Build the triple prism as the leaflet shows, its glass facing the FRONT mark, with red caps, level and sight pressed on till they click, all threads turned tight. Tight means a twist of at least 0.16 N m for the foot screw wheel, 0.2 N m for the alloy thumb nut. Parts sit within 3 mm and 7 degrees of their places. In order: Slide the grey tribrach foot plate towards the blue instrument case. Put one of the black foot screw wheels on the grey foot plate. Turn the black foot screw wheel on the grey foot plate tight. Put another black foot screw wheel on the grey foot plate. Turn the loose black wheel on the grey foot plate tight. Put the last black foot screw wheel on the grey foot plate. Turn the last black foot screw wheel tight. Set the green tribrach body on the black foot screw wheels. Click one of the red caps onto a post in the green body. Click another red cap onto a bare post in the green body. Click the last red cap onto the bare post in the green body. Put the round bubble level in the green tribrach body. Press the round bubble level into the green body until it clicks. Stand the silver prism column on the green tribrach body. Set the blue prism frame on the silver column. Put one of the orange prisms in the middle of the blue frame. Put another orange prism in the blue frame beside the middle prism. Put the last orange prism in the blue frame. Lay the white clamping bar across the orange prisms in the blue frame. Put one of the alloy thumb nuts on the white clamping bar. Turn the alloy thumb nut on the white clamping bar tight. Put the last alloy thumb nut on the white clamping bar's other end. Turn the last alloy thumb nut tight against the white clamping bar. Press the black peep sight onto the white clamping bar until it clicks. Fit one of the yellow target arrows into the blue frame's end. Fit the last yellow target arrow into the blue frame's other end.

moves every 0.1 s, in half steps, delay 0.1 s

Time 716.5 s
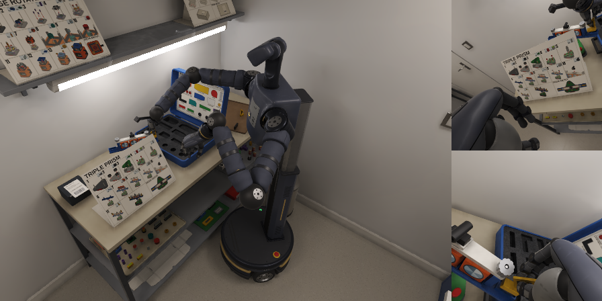C540 R403748592498600506457494590000t515539624i524553625m506554625r490543556l478542551e463674625 L473701486501600500599499484021t515471625i524435625m507435625r490459566l479461560e532698425

R502504499507506503500
R502508496511512505500
R502512496508510504500
R502512499
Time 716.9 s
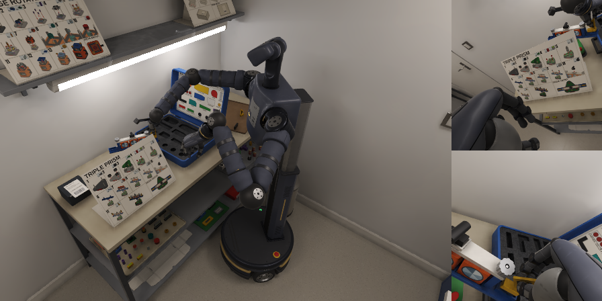C540 R403749592496599510462489592000t515539624i524553625m506554625r490543556l478542551e462675623 L473701486501600500599499484021t515471625i524435625m507435625r490459566l479461560e532698425

R501514502
R501514502
hold
hold
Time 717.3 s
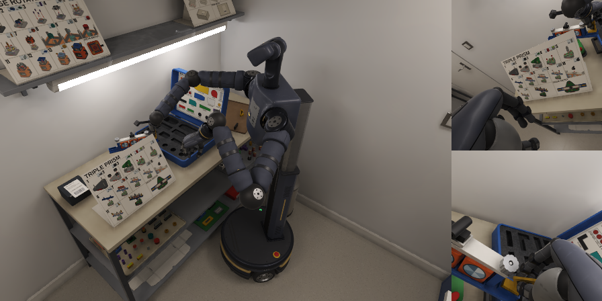C540 R403752592496599511463488592000t515539624i524553625m506554625r490543556l478542551e462677621 L473701486501600500599499484021t515471625i524435625m507435625r490459566l479461560e532698425

R499500498
hold
hold
R499500503500498500500t502513496
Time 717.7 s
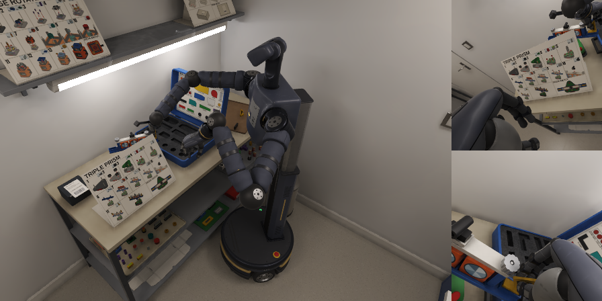C540 R403752592496599511463488592000t515539624i524553625m506554625r490543556l478542551e462677621 L473701486501600500599499484021t515471625i524435625m507435625r490459566l479461560e532698425

R499500506500494500500
R497500507500494500500
R497500507500494500500
R497500507500494500500
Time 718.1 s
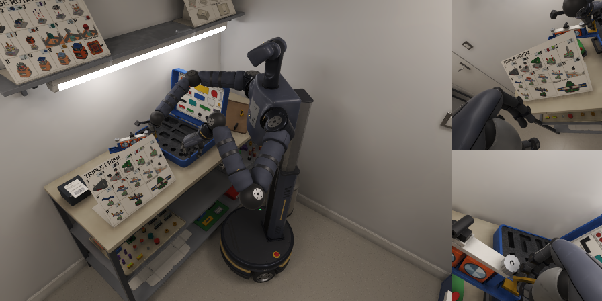C540 R402752593495599511459488590000t515539624i524553625m506554625r490543556l478542551e463677623 L473701486501600500599499484021t515471625i524435625m507435625r490459566l479461560e532698425

R497500507500494500500
R497498507500494500500e499488503
R497498507500494500500e499488503
R498500504500494500500e501494504
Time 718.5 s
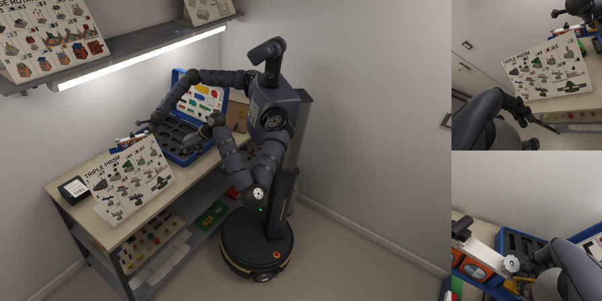C540 R402752594495599511456488589000t515539624i524553625m506554625r490543556l478542551e463676624 L473700486501600500599499484021t515471625i524435625m507435625r490459566l479461560e532697425

R499502506500494500500e501502509
R498498501500498500500
R500500500500502500500
hold
